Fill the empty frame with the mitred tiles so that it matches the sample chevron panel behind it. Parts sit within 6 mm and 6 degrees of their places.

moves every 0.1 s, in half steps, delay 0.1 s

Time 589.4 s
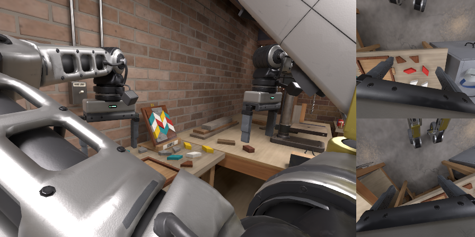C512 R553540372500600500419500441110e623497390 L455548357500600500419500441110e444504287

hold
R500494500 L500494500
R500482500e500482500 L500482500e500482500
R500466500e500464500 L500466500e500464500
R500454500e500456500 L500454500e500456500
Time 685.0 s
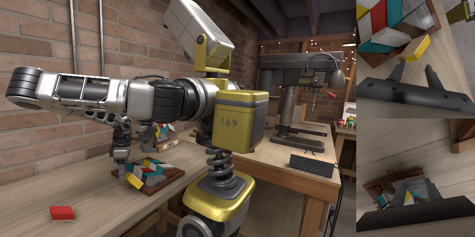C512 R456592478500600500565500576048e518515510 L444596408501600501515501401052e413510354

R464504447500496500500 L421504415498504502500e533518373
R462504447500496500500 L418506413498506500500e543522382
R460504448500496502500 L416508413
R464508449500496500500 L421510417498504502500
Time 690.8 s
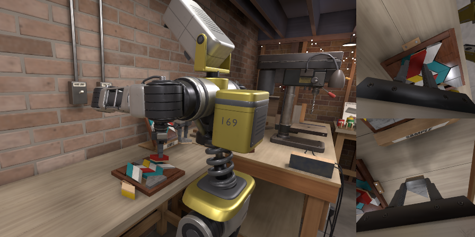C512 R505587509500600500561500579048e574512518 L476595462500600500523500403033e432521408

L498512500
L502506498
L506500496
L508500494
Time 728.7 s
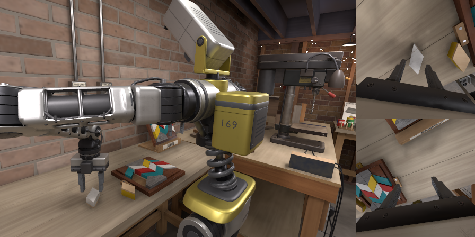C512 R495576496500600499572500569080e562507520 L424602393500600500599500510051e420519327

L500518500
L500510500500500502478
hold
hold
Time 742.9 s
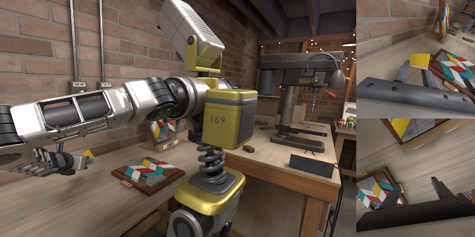C512 R489577502500600499572500569080e555506525 L406590423509536593600500490033e424529317

L500562500
L500546500
L500530500
L500518500
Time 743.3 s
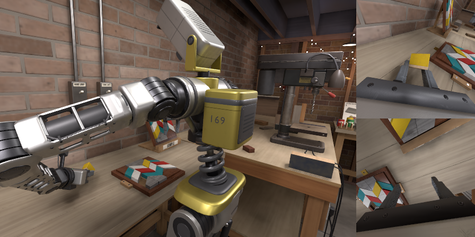C512 R489577502500600499572501569080e555506525 L405601423509536593600500490033e423535321

L502508500
L500502500500500500510
hold
hold
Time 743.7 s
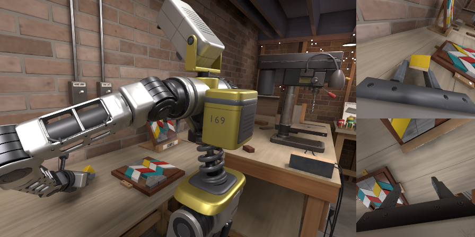C512 R489577502500600499572501569080e555506525 L406602423509536593600500490043e423536321

hold
hold
hold
L500500498
L500498494
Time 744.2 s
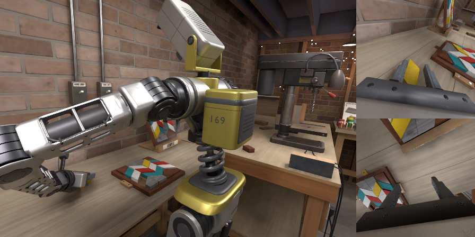C512 R489577502500600499572501569080e555506525 L406602423509536593600500490043e423536321

L500494488
L497488480
L497484474
L497478466
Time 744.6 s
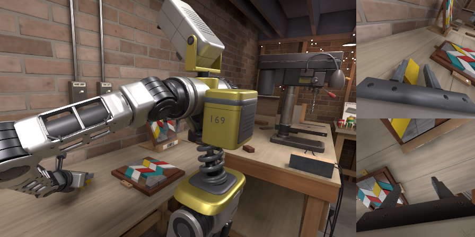C512 R489577502500600499572501569080e555506525 L405600419509536593600500490043e424534319

L499476464498500500500
L499484478488500500500
L502494494476500501503
L500496502470500501500
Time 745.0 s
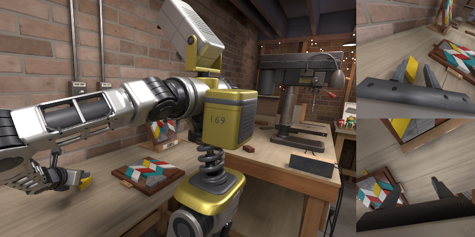C512 R489577501500600499572500569080e555506525 L405596414509542590600500490043e426528315

L500496502468500503503
L500494502468500503500
L500494502468500503500e484474513
L500496502468500503500
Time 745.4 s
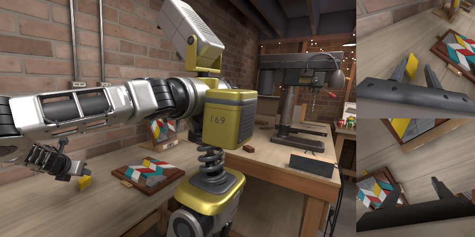C512 R489577502500600499572500569080e555506525 L405595414508563578600500490047e425522315

L498496504468500503500
L498498502468500501500
L498496502468498501503
L498496500468498503500
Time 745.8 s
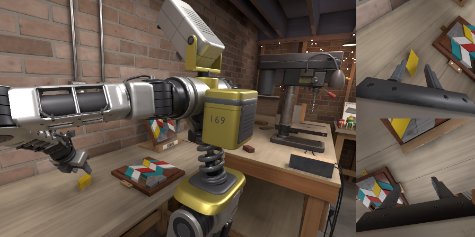C512 R489577502500600500572500569080e555506525 L405594415507579560599499490048e421518319

L500496502468500503500
L500496502470500503500e474484541
L500494502470500503500
L500494502468500503500
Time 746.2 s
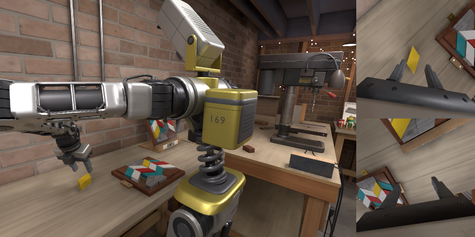C512 R489576502500600500572500569080e555506525 L405593415504591540600500490050e416516326

L500496502468500503504
L500496504468500503500
L500496502468500503505
L500496502470500503500
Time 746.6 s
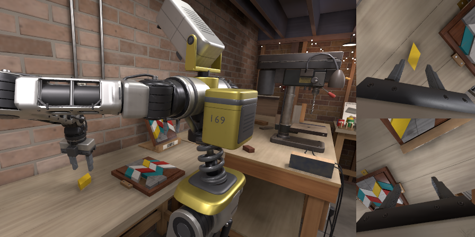C512 R489577502500600500572500569080e555506525 L405592416501599514600500491055e410512341

L500496502472500503500
L502496502482500501500
hold
hold
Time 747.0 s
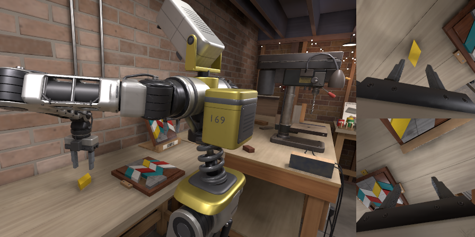C512 R489577502500600499572500569080e555506525 L405591416500600500600500491055e408511348

hold
L494518504500508500496
L490534508500516500500
L492542508500514500500
L496544506500510500500
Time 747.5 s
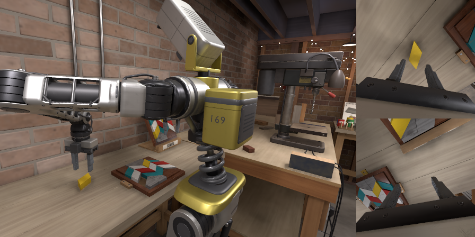C512 R489577502500600499572500569080e555506525 L404595417500600500599500485051e407512350

L498540502
L498532502
L500520500
L500510498500500500478
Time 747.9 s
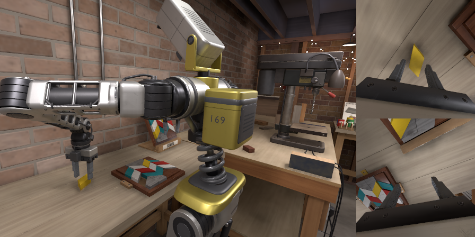C512 R489577502500600499572500569080e555506525 L403604418500600500598500480051e407517353

L500504500
hold
hold
L500500500
L500486500500500500495
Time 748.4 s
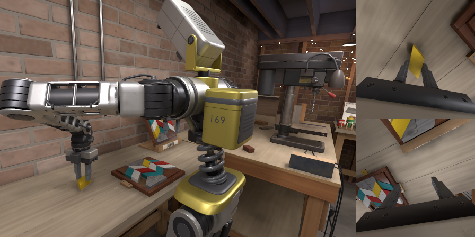C512 R489577502500600499572501569080e555506525 L403605418500600500598500480033e407517354

L502470500e500482494
L504456500e502476490
Re502498500 L512450500e502474488
L536456503500496500500
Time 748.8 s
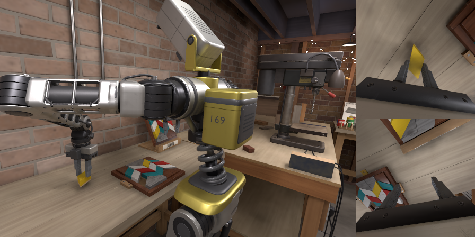C512 R489576502500600499572501569080e555505525 L404597417500600500598500480033e407512351

L564470505500492500500
L590480508500490500500
L609488512500490500500
L619494511500488500500
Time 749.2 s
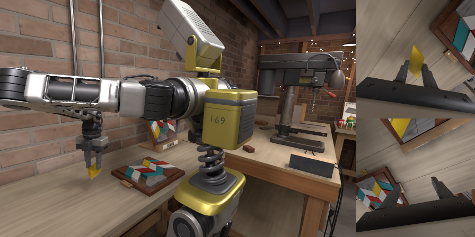C512 R489576502500600499572501569080e555506525 L417592419500600500599500485033e407510352

L621498511500488498500
L619504511500488498500e497508572
L616510509498486500500e500510588
L602512508500488500500
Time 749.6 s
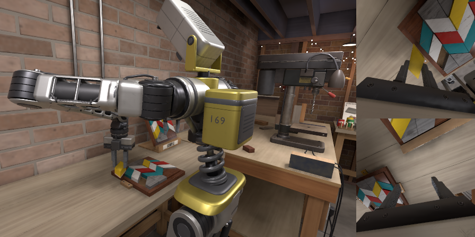C512 R489576502500600500572500569080e555505525 L443591421500600500600500494033e406511365

L582512507500492498500
L554508504500494498500
L530504503
L514502501500498500500
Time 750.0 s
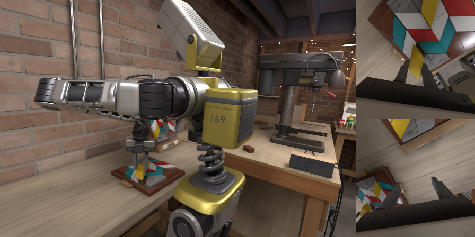C512 R489577502500600499572500569080e555505525 L461593423500600500600500501033e408516380

hold
hold
hold
hold
L500506496
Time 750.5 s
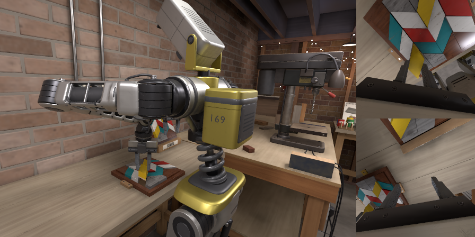C512 R489577502500600499572500569080e555505525 L463594423500600500600500502033e408516382

L500512492
L500514494
L500514498
L498508502
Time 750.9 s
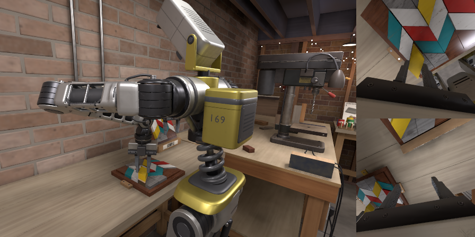C512 R489577502500600499572500569080e555505525 L463596422500600500600500502033e408518381

L494502504
L496500504
hold
hold
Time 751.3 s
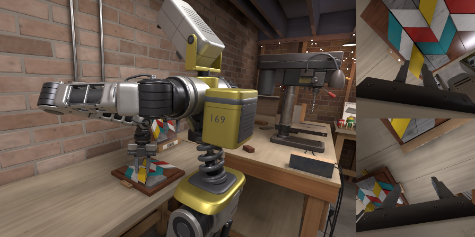C512 R489577502500600499572500569080e555505525 L462597422500600500600500502033e408518381

hold
L500504500
L500508500502500498500
L500510504
L498510506500500500500
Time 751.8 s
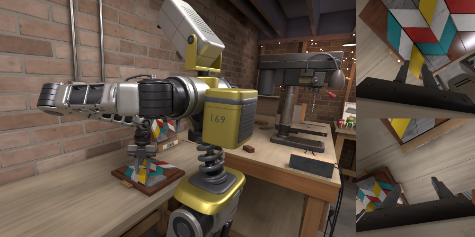C512 R489577502500600499572500569080e555505525 L462598423501600501600499502033e408520381

L500508504
L500504502
L500502500
hold
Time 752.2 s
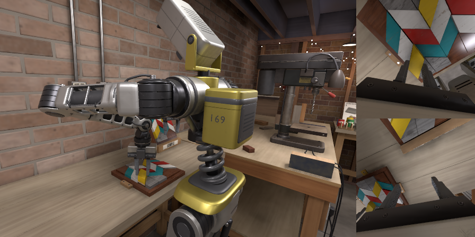C512 R489577502500600499572500569080e555505525 L462600423500600500600500502033e408520382

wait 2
L500504500
L500508500
L500510500
L500510500
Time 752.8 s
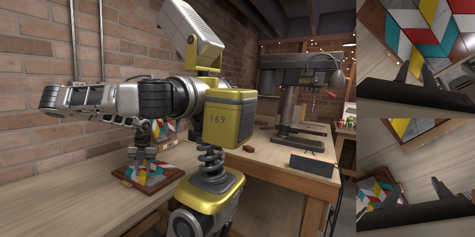C512 R489577502500600499572500569080e555505525 L462601423500600500600500502033e408521382

L502510498
L502510498
L500506498
L500502498500500500510
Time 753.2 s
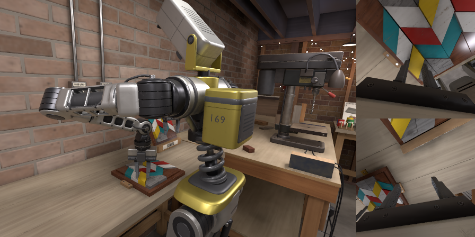C512 R489577502500600499572500569080e555505525 L463603423500600500600500502033e409523382

L500502500500500500504e500496504
L500500500e500492506
L500490500e500492502
L500480498
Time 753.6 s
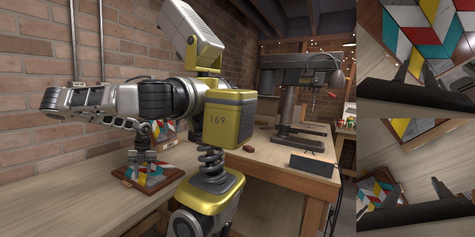C512 R489577502500600499572501569080e555506525 L462603423500600500600500502037e409522382

L496472498500498500500
L490466496500496500540
L471458485500490500540
L447452474500480500529
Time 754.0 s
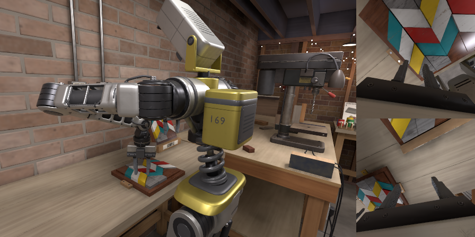C512 R489577502500600499572501569080e555506525 L462597422500600500600500503051e408518380

L422448461500472500500
L408446454500466500500e501454372
L402448450498464500500e513464369
L404454450498464500500e523480379
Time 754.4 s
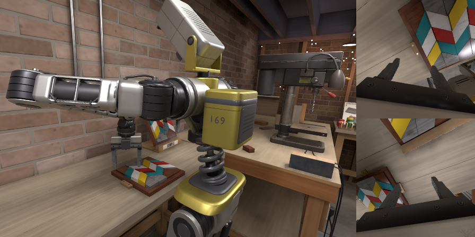C512 R489576502500600499572501569080e555505525 L446586414500600501597500523080e406509357

L414466457498468500500
L431476465500476500500
L453484478500484502500
L473490487498490502500
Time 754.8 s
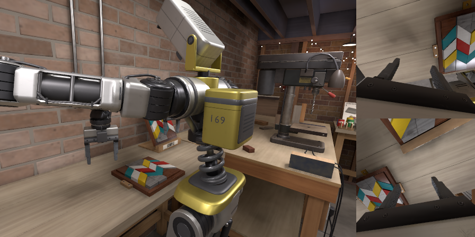C512 R489577502500600499572501569080e555505525 L427578405501600501589499545080e412507335

L488496494
L496498498500498500500
L500500500
hold
